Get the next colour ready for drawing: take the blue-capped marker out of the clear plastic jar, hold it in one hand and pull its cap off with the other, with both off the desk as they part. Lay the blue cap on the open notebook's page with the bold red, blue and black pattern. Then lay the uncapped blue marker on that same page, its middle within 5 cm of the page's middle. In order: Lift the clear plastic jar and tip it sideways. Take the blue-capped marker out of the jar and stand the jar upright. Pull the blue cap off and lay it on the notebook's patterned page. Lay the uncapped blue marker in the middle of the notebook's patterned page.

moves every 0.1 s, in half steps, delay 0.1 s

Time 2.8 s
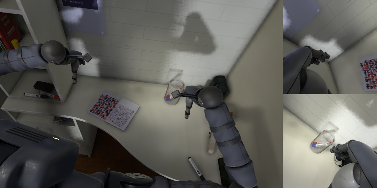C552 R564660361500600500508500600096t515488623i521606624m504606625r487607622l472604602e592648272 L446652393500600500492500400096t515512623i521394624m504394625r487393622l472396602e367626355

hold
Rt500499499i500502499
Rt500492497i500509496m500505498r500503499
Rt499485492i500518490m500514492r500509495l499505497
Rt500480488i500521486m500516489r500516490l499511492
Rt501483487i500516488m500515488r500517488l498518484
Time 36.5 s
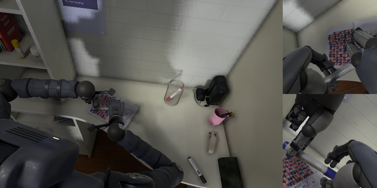C552 R483701379494586550491450586028t515526624i524570625m506569625r490540566l479539560e554708303 L462701377502597474509474404012t515466624i523439625m506439625r490458556l478459551e382651362

R500500500
Rt500508500i500492500m500492500
Rt500501500i500501500m499500500
Rt500506499i500498500m500498500r500500498l501500498
Rt500503500i500496500m500496500r499500500l501500500
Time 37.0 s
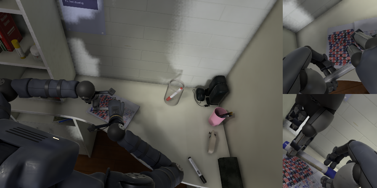C552 R483701379494586550491450586023t515529624i524566625m506566625r490540566l478539560e554708303 L462701377502597474509474404012t515466624i523439625m506439625r490458556l478459551e382651362

Rt500503500i500496500m500496500
Rt500502501i500495500m500496500r500500501
Rt500498500i500495500m500501500
Rt500503499i500499499m500498499r500500499l500500499
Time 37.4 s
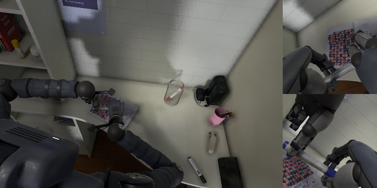C552 R483701379494586550491450586017t515531624i524563625m506563625r490540566l479539560e554708303 L462701377502597474509474404012t515466624i523439625m506439625r490458556l478459551e382651362

Rt501508498i499498499m500497499r500500497l500500498
Ri499500499l501500497
Rt500505499r500500497
Ri500498500r500500497l501500497
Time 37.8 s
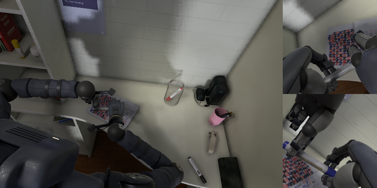C552 R483701379494586550491450586014t515533624i523562625m506562625r490540564l479539557e554708303 L462701377502597474509474404012t515466624i523439625m506439625r490458556l478459551e382651362

Rm500497499r500500497
Rt500506498i500496499m500495498r500500497l500500498
Rr500500497l500500498
Rt501507498l500500498
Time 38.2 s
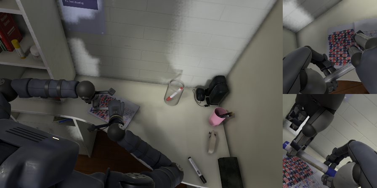C552 R483701379494586550491450586014t515533624i524561625m507561625r490540560l479539555e554708303 L462701377502597474509474404012t515466624i523439625m506439625r490458556l478459551e382651362

Rr500501498l500501498
Rr500501498 Lt500496499i500502500m500502500
Rt501508498l500501499 Lt501500500i500501500m500501500
Ri499497499r500501499l500501499 Lt500502500i500499500m500499500
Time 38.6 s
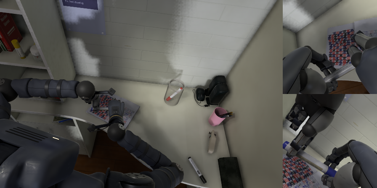C552 R483701379494586550491450586013t515533624i524561625m507561625r490541558l479540553e554708303 L462701377502597474509474404013t515466624i523439625m506438625r490458556l478459551e382651362

Rl500501499 Lt500503500i500497500m500497500
Rr499501499l500501499 Lt500503500i500496500m500496500
Rt501508498m499495499r499501499 Lt500507500i500493500m500492500r500501502l500501501
Ri500496499 Lt500507500i500494500m500494500r501503503l501503503
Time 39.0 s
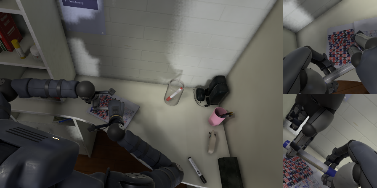C552 R483701379494586550491450586013t515533624i523561625m507561625r490542557l478542551e554708303 L462701377502597474509474404020t515470624i524436625m506435625r490458556l478459551e382651362

Rt501509498r500502499 Li500495500r500501506l501501505
Lr500501504l501501503
Lr500500503l500500502
Rt500509497i499495499m500495498 L493494500t501505500i500496500m500496500r500500502l500500502
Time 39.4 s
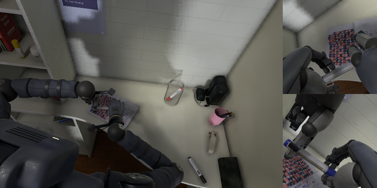C552 R483701379494586550491450586012t516533624i524561625m506560625r490543556l478542551e554708303 L462701377502597474509474404032t514476624i524430625m506430625r490460561l479461555e382651362

L480486501r500500502
L467474503r500500502l501500502
L456466505t500501500r500500502e456478491
L456468505r500500502l500500502e459474490
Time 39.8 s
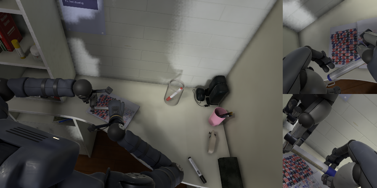C552 R483701379494586550491450586012t515533624i524560625m506560625r490543556l478542551e554708303 L458698378502597474509474404039t515480624i524426625m506426625r490460564l478461557e378650361

R500500500 L466476502r500500502e468484491
L480486501l500500501
hold
hold
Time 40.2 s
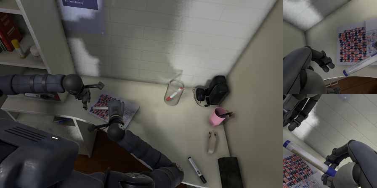C552 R483701379494586550491450586012t515533624i524560625m506560625r490543556l478542551e554708302 L450693379502597475509474404040t515481624i524426625m506426625r490460566l478461559e371647359

L500500500
hold
Lt504498501i500496500m500499500
Lt529484498i501478499m500488502r500501505l501500501
Lt548463486i502455491m500468502r498491535l500501513
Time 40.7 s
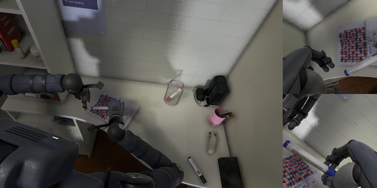C552 R483701379494586550491450586012t515533624i524560625m506560625r490543556l478542551e554708302 L450693379502597474509474404041t524477625i524419626m506423626r490460567l479461560e371647359

Lt547444468i502447480m499437487r493449553l493478540
Lt519437457i502456475m498438477r492404530l482436537
Lt493449462i501475481m498463481r494412500l478418509
Lt486472479i501489490m499487490r499450482l486444490
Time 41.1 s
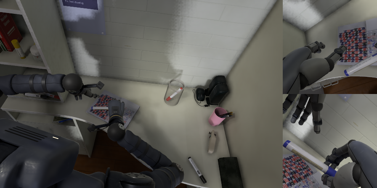C552 R483701379494586550491450586012t515533624i524560625m506560625r490543556l478542551e554708302 L450693379502597474509474404036t568408582i527361602m505354609r482375614l462403603e371647359

Lt492490493i500500499r501486490l497483491
Lt498500501i498517511m500509506r501501500l500498498
Lt502503502i497541514m500532513r502520509l502508505
Lt503504504i497551504m500551507r503542509l506525507
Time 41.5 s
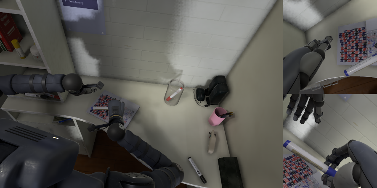C552 R483701379494586550491450586012t515533624i524560625m506560625r490543556l478542551e554708302 L450693379502597474509474404020t559399576i526370607m504358612r483364606l459385592e371647359

Lt505505503i498540495m500548497r503548499l508539502
Lt504503501i499519494m500529493r502537492l507536494
Lt502502501i500507497
Li500503498m500505498
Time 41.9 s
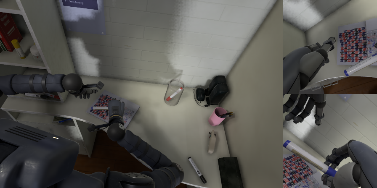C552 R483701379494586550491450586012t515533624i524560625m506560625r490543556l478542551e554708302 L450693379502597474509474404000t564404579i523418606m504413613r487420606l468429592e371647359

Ll501502499
R497500501500496500500 L498500496501502498500
R496500502500488500500 L495500492504510498500
R493500503502478501500 L494502491508518495500
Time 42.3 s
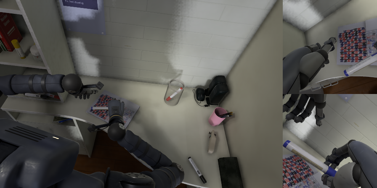C552 R482701379492586550488450586012t515533624i524560625m506560625r490543556l478542551e555707302 L450693378502597475506475403000t564404580i523420605m505416611r487421606l469431592e369647358

R491502503502468501500 L492504487509524494500
R490502505501464503500 L488504485510528492500
R488502507501464503500 L486504484511530490500
R487502506502462501500 L486506481511534490500
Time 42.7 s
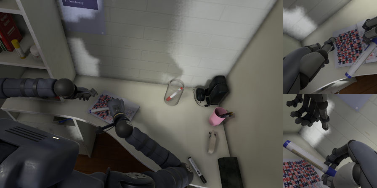C552 R480702380479586547468449580012t515533624i524560625m506560625r490543556l478542551e564700301 L448694375503598482485483403000t564404580i523420605m505416611r487421606l469431592e361649355

R487504506502462501500t499509498 L486508481513536492500
R487504506502462504500 L486506481514534490500
R487502506502462504500 L486506481514534490500
R487502506501462503500 L489506481514534490500
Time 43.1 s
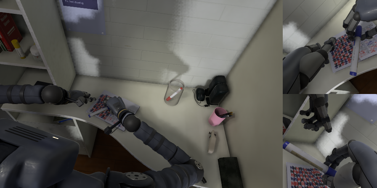C552 R476703381466585540448447567012t514533624i524560625m506560625r490543556l478542551e572690303 L445695372507599491459495409000t564404580i523420605m505416611r487421606l469431592e350652348

R487502506501462503500 L493508481511534490500
R488502507502464501500 L498508482511532490500
R490502508502468501500e517428540 L504510483510530492500e474504481
R490502505501472503500e512428541 L510510485509526494500
